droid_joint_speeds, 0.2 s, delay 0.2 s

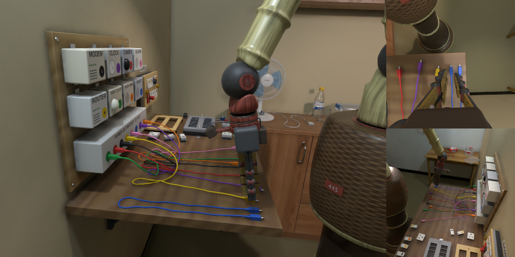R joints 4 20 37 96 7 37 -161, 494 -11 64, -18 8 -98, 48 88 -1, 18. Torso joints 316. Base. Camera 859 451 405, -38 -87 -31, -92 38 4

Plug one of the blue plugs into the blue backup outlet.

[0.00, 0.00, 0.00, 0.00, 0.00, 0.00, 0.00, 0.87, 0.000, 0.000, 0.000, 0.00]
